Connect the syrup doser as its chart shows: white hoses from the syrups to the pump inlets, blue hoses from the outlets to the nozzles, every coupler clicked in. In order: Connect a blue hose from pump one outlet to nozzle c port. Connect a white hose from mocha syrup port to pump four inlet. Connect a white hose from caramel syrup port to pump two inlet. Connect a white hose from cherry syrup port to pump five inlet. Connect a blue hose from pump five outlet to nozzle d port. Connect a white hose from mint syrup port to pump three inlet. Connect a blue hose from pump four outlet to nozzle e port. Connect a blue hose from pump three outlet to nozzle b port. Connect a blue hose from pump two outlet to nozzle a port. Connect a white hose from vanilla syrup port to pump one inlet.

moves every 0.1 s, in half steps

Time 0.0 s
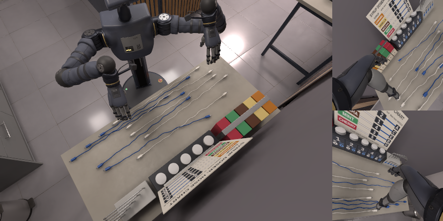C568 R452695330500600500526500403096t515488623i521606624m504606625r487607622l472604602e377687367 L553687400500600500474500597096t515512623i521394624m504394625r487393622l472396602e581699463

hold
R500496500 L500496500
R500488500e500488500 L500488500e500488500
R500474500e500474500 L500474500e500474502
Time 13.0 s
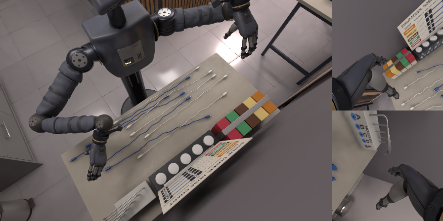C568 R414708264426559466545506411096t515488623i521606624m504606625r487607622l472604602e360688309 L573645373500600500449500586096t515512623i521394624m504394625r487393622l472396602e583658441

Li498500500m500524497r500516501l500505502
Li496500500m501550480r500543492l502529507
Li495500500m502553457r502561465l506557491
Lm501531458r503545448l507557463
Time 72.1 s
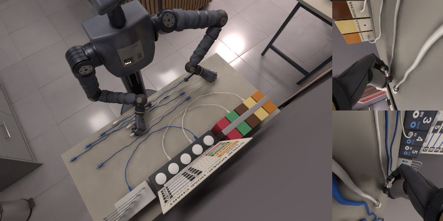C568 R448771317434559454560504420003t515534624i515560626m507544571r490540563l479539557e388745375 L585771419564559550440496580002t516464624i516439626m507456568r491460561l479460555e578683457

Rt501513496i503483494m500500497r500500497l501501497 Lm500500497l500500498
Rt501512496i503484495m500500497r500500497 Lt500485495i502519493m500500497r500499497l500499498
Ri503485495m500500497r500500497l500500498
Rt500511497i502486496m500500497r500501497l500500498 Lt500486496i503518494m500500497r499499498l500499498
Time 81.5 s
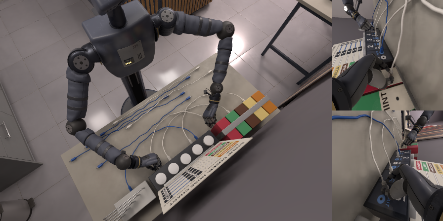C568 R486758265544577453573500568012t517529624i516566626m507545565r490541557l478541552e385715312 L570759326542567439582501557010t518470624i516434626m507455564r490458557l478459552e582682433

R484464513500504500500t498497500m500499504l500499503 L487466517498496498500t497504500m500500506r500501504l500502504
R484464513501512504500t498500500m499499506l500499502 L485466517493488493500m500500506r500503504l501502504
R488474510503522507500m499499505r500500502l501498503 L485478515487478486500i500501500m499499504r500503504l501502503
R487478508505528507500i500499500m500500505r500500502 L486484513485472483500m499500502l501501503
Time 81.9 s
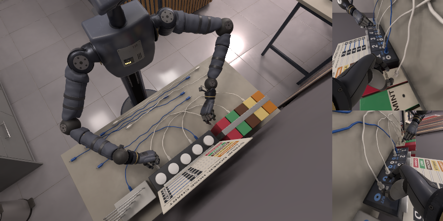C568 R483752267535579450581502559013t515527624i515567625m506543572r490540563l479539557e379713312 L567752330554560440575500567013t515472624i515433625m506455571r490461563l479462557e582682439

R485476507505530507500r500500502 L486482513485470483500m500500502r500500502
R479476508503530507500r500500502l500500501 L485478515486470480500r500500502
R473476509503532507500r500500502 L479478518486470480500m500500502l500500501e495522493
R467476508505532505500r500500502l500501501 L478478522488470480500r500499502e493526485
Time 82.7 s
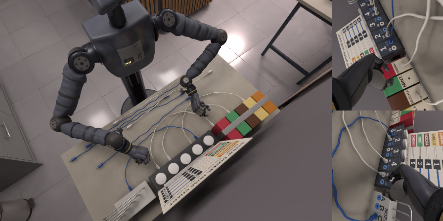C568 R466742270502583445599507514013t515527624i515566625m507544574r490540566l478539559e368709315 L560743340589532467536497593012t515472624i515434625m506457574r490460566l479461559e578696435

R436486506498536502500 L470488534500462488500
R430490505496538503500 L469490538500462492500
R425492502494538503500 L467492541501462494500
R423496500492538501500 L467496541502462498500
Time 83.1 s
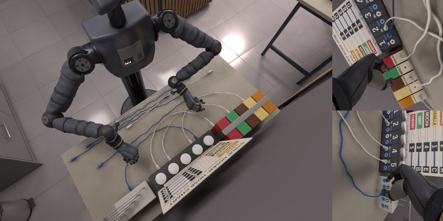C568 R450740271485581444599508486013t515527624i515566625m507544574r490540566l478539559e359706320 L553740350596528493509496600012t515472624i515434625m506457574r490460566l479461559e572707427

R422502498490536502500 L467500539502462502500e456560470
R426506494489536504500 L467504539503464506500e447568488
R430508487489534506500 L469508538502464510500e427584514
R432514484487534507500 L470510538498464513500e402598541
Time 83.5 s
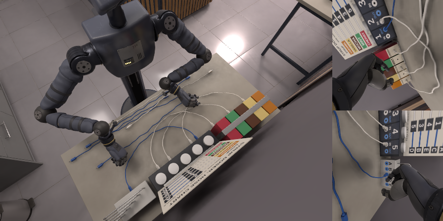C568 R433741269468576443591508460013t515527624i515566625m507544574r490540566l478539559e350703326 L547742359592534519482495598012t515472624i515434625m506457574r490460566l479461559e560722425

R432518484487532507500 L473514540496466513500e386594554
R427520491485532507500 L473518540497466515500e385576550
R424524498485532509500 L474520537495466515500e391558539
R423532504485532509500 L476526535493468516500e404542532
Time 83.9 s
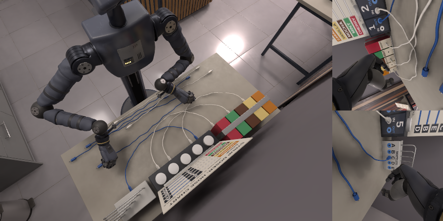C568 R417746268451568445579507439013t515527624i515566625m507544574r490540566l478539559e345702331 L541746369580546540458495591012t515472624i515434625m506457574r490460566l479461559e536739436

R425536510486530511500 L480530532491470516500e410532531
R435538512488528510500 L483532528489472516500e416524528
R452538507489524508500 L488534521490474514500e427516522
R470538502491518508500 L492534514494480509500e439510520
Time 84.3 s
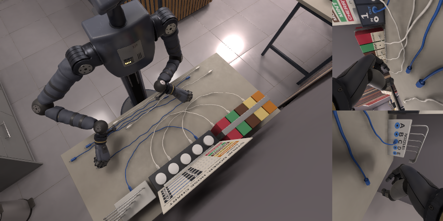C568 R404754270437560451565505424013t515527624i515566625m507544574r490540566l478539559e343705337 L537754375564557551441495580012t515472624i515434625m506457574r490460566l479461559e518744442

R484534499495510505500 L495532507495490505500e449506520
R494524499498504502500 L496524503e466504516
L500510502e485500509
L500502502500500500500e496500503
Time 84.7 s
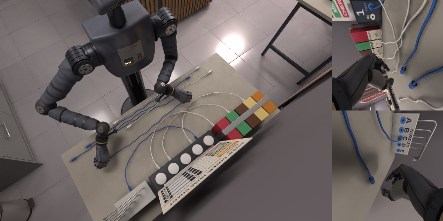C568 R402758270435558452562505422013t515527624i515566625m507544574r490540566l478539559e345708338 L536758376562559552439495579012t515472624i515434625m506457574r490460566l479461559e510745445

hold
R500500500
R500514500 L500512500
R501536504500502500500 L498534500500502500500e491498516
R501550504 L498550502500504500500e486496521
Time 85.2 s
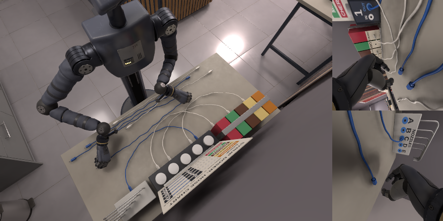C568 R402761270434558452562506422013t515527624i515566625m507544574r490540566l478539559e346710339 L536761376562559552439495579012t515472624i515434625m506457574r490460566l479461559e510745446

R500552502 L498552502
R500544502 L498544502
R500532502 L498532500
R500518502 L500518500
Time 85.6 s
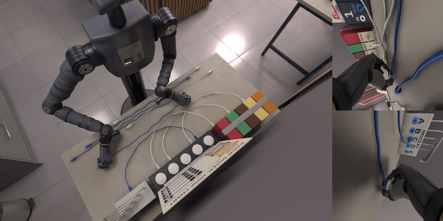C568 R402770270434558452562506422013t515527624i515566625m507544574r490540566l478539559e348715342 L536770376563559551440495580012t515472624i515434625m506457574r490460566l479461559e508745449

L500508500
Li500499501
hold
hold
Rt500504500i500496500 Lt500496500i501504500
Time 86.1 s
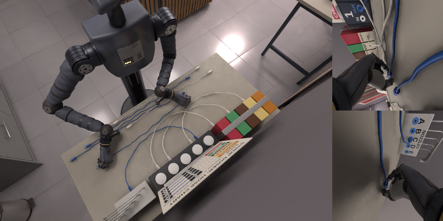C568 R402771270434558452562505422013t515527624i515566625m507544574r490540566l478539559e348715342 L536771376563559551440496580012t515472624i515435625m506457574r490460566l479461559e508745449

R500504500 L500504500i501505500
Rt500504500i501496500 Lt500496500i501505500
R500504500t500504500i501495500 L500504502t500497501i501506500
Rt500504500i501494500 Lt500497500
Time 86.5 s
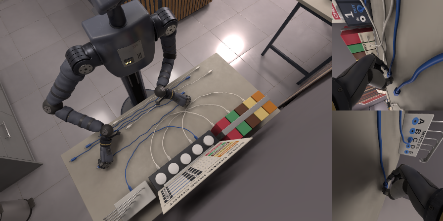C568 R402771270435558452562505422007t515532624i515564626m507544574r490540566l478539559e348715342 L536770375563559550440496580006t515468624i515437626m506457574r490460566l479461559e508745449

Rt500501500i501496500 Lt500499500i501505499
Rt500505499i501492498r500500499 Lt500492497i502513496m500500499r500500498l500500499
Rt501512496i502486495m500500497r500500497l501500498 Lt501486495i503519493m500500497r500500497l501500497
R498500502t502518493i504480492 L498500502t501485495i503519493r500500497
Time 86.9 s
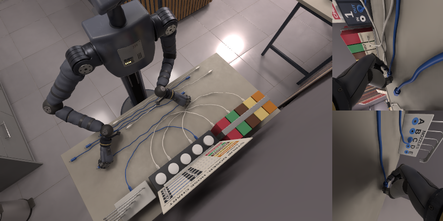C568 R402771270435558452562505422004t515535624i515562626m507544573r490540565l479539559e348715342 L536770376563559550440496580003t515466624i515439626m506456573r490460564l479461558e508745449

R498492502m500500497r500500497l501500497 L498492502t501484495i503520493m500500497r500500497l501499497
R498482500i503482494m500500497r500500497 L500482502t501483494m500500497r500500497
R500474500t500512496i501489496m500500497r500500497l500500498 L500474500t500488496i502512496m500500497r500500497l500500498
R500468500t499507498i500493498m500500497r500500497l500500498 L500468500t500493498i501507498m500500497r500500497l500500498
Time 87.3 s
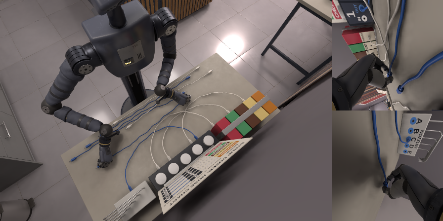C568 R402768270435559452562505422002t516535624i516561625m507544569r490540561l479539556e347713341 L536767376563559551440495580003t516466624i516441625m506456569r490460561l479460555e508745449

R500462500m500500497r500500497l500500498 L500462500m500500497l500500498
R500468500m500500497r500501497l500501498 L500470500i501507498m500500497r500499498l500499498
Rm500500497l500501498 L500486500i501507498m500500497
Lt499493498m500499498r500499499
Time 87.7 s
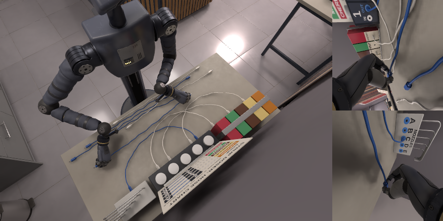C568 R402762270434558452562505422003t516534624i515561625m507544565r490540558l478540553e346711340 L536762376563559551440495580003t516467624i516440626m507456565r490459558l479459552e508745447

Rm500501498r500501499l500501498 Li501506498r499499499
hold
Lm500500501r500499500
Rr499501499 Li501507498
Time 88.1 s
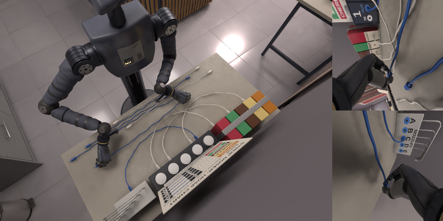C568 R402762270434558452562505422004t516534624i515561625m507545563r490541557l478541551e346711340 L536762376563559551440495580004t516467624i516440626m507455564r490458557l478459552e508745447

Lt500492498i501508498
Lm500500499
Lr500499499
hold
Lt499493498i501507498
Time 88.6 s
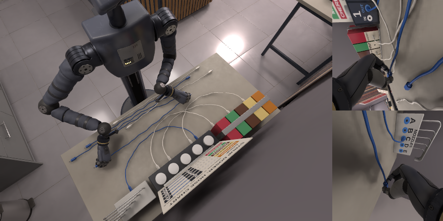C568 R402762270434558452562505422004t516534624i515561625m507545563r489542556l478541551e346711340 L536762376563559551440495580004t516467624i515440626m507455564r490457557l479459552e508745447

Lt499494498
R500494500 L500494500m500500501r500501500
R502478500 L499476494500502500500i501506498r500501501
R504460497500498500500e491478485 L499458482500508500500l500500501
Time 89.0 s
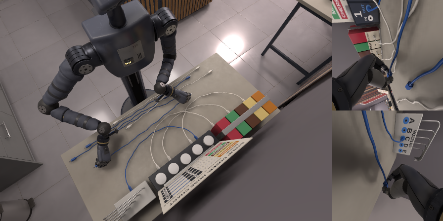C568 R402760270434558452562505422004t516534624i515561625m507545563r489542556l478541551e346710339 L536759375563559551441495580004t516467624i516440626m507455565r490458557l479459552e508745447

R507452495498494500500e490470481 L498450458500518500500t500493498i501507498
R509450492498490502500 L496448434498528500500t500492498i501508498
R514452489497486505500 L487448417498534500500m500500499r499499499l500500499e519504439
R518456488495480505500 L470452414498536500500t500491497i501509497l500499499e514504434
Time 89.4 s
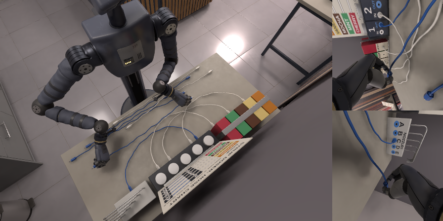C568 R405749268437556447567505426004t516534624i515561625m507545563r489542556l478541551e343704336 L534748362571559537457496590004t516467624i515440626m507455565r490458558l478459553e511746437

R520462488493476505500 L451458422498538500500m500500499r500499498l500499499
R521468484493474505500 L434464431498540502500t500490497i501510497m500500499
R523474483491470506500 L420470442498540502500t501488497i502511497l501500499
R523478483491468506500r500501499 L414476445498538500500t501485495i502514495
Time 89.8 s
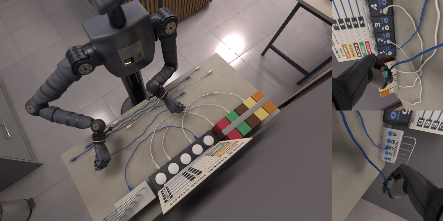C568 R410742264447551432580505440004t516534624i515561625m507545563r489542556l478541551e341697333 L521740346579560515484496599003t516466624i516440626m507455563r490457556l478458551e509746426

R523482481491466504500 L417482438498538500500
R523486479493464503500t500509497i502491497 L425486426498538502500t500488496i502513496m500500499e489494453
R523492479492462501500t500511497i502489497 L434492419498538502500t500487496e496490446
R525496479494462501500t500513496i502488496 L441494411498536502500t501485495i503514495e518486436
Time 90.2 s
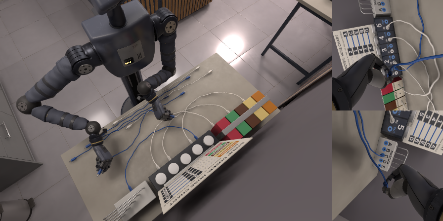C568 R415738260465544417593504463004t516535624i516561625m507545563r490543556l478541551e338688332 L504737330579560492512497599003t516466624i516441626m507455563r490457556l478458551e505745415

R523498479496462499500t500515495i502486495 L443498411498536502500t500487496i502513495e535478426
R523498479498462498500t500516494i502484494 L447500410498536502500t501488497i502512496e543472425
R522502478500460498500t501517494i503483494 L449504414498534502500t501487496e545466426
R522504476502460498500t501515495i503485495 L452506415498534502500e544462431
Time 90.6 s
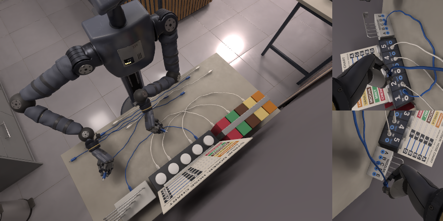C568 R421738255491542410600503491003t516535624i516560625m507545563r490543556l478541551e337682331 L492737310575560471537498593003t516466624i516441626m507455562r490457556l478458551e513739399

R520508478506462497500t501517494i503484494 L454510419498532502500t500489496e543458435
R520508478508462499500 L457512423499530504500i501511496e541454437
R522512476510462500500t500512496i501488496 L464516425499530504500t500490497e532456445
R522514476510462500500t500514495i501486495 L466518427498530502500t501488496e529456450
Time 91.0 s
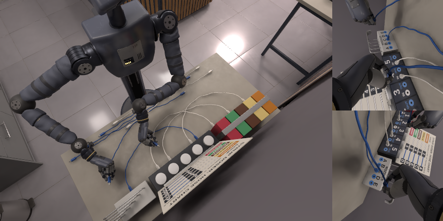C568 R427741250516547413598502519003t516535624i516560625m507545563r490543556l478541551e338682329 L481739292566560455558498582003t516467624i516441625m507455562r490457556l478458551e520730385

R520514476510462500500t501516494i502484495 L469520431498530502500t501485495i502513495e531450449
R518518478513462502500t500513495i502488496 L474522436499528504500t501483495i502515495e531444449
R518522476515462503500t500512496 L480528439499526504500t501483494i503516494e530442454
R520528476513464506500t500514495i502486495 L485532444498524502500t501483494e523444457
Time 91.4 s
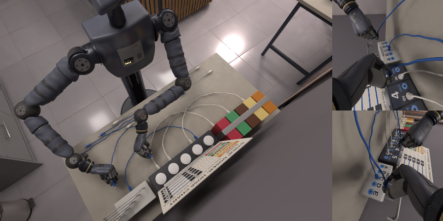C568 R432745245539555426589500546003t516535624i515561625m507545563r490543556l478541551e344685322 L474744277555560442573499568003t516466624i516441625m507455562r490457556l478458551e526718374

R518532478511472506500 L490534449500520502500t501485495e513448463
R517532481509480504500t500509497i502491497 L496536458501514504500i502515495e504458469
R515532483t500507498i501493498 L502536469e495480483
R512526490 L507530480500502502500t500486495i502514495
